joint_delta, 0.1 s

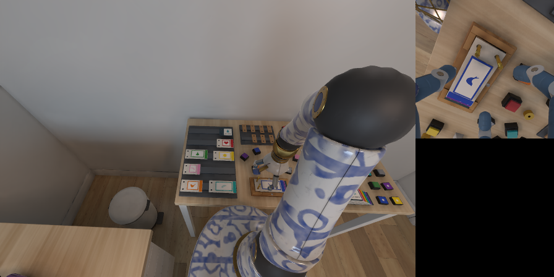R joints 10 15 -7 137 3 28 -18, 351 -88 80, 0 -1 -100, 100 -3 0, 80, tips 0 -48 147, 41 24 146, -41 24 146. Torso joints 544. Base. Camera 15 153 742, 62 1 -78, 2 -100 0

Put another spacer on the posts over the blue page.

R501483503474504545494501t500500500i500500500m500500500 B500500500
